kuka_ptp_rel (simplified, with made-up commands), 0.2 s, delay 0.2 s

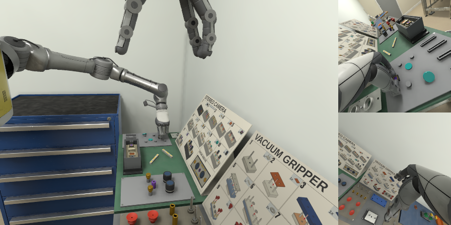R joints 81 85 -40 99 -93 92 -146, 569 -335 499, 0 0 -100, 100 0 0, 104, tips 9 -10 133, 25 112 135, 7 113 135, -11 113 131. L joints 62 54 -74 59 128 -64 -87, 682 362 8, 0 0 -100, -4 100 0, 4, tips 17 -36 122, 18 -65 124, 7 -47 74, -11 -44 66. Torso joints 793. Base. Camera 516 -672 509, 19 93 -32, 98 -19 4

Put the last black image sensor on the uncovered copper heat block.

R: PTP_REL {A1 0.00, A2 0.05, A3 0.02, A4 0.06, A5 0.03, A6 0.01, A7 0.03}
L: PTP_REL {A1 0.69, A2 3.82, A3 -1.14, A4 9.84, A5 -1.09, A6 4.43, A7 5.84}
L: GRIP(0.0)
L: SET_thumb({thumb_x 0.0, thumb_y -0.1, thumb_z -1.0})
L: SET_middle({middle_x 0.0, middle_y 0.0, middle_z -2.9})
L: SET_ring({ring_x 0.0, ring_y -0.1, ring_z -0.9})
